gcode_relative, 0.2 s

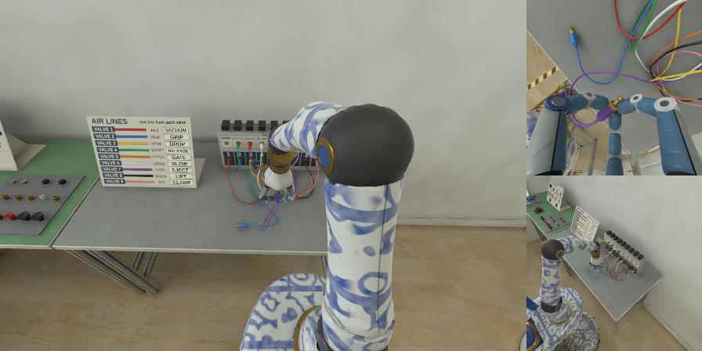R 458 105 994, 0 1 -100, 49 -87 -1, 10, tips 0 -17 133, 8 8 131, -8 6 130. Base. Head 0 48. Camera 19 151 1594, 67 0 -74, 0 -100 0

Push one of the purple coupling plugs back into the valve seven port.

G91 G1 X-7.8 Y-8.7 Z8.0 A-0.5 B0.4 C-16.4 S0.0
